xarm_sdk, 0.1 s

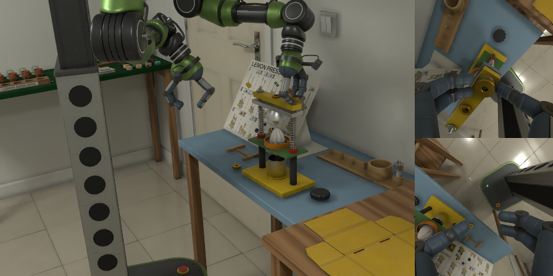R 181 -161 280, 0 0 -100, -91 43 0, 42, tips 0 -30 130, 12 29 131, -12 29 131. L 469 -234 286, 11 11 -99, -70 -69 -16, 31, tips 0 25 129, 12 -23 130, -12 -23 130. Base. Camera -57 -1525 732, 19 91 -37, 97 -23 -7
right.set_servo_cartesian([181.3, -161.0, 280.4, -180.0, 0.0, -115.2])
right.set_gripper_position(282)
right.move_thumb(0.0, -29.9, 129.8)
right.move_index(11.5, 28.9, 131.0)
right.move_middle(-11.5, 29.0, 130.9)
left.set_servo_cartesian([469.4, -233.8, 285.6, -170.8, 0.1, -45.3])
left.set_gripper_position(209)
left.move_thumb(0.0, 24.9, 129.1)
left.move_index(11.5, -23.2, 130.5)
left.move_middle(-11.5, -23.3, 130.4)
base.move(0.0, 0.0, 0.0)

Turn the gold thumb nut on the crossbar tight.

right.set_servo_cartesian([181.4, -161.1, 280.3, -179.9, -0.1, -115.2])
right.move_thumb(0.0, -30.0, 129.7)
right.move_index(11.5, 29.0, 130.9)
right.move_middle(-11.5, 29.1, 130.8)
left.set_servo_cartesian([467.2, -234.3, 285.7, -171.2, 0.2, -7.3])
left.set_gripper_position(204)
left.move_thumb(0.0, 24.5, 128.9)
left.move_index(11.5, -23.3, 130.4)
left.move_middle(-11.5, -23.9, 130.5)
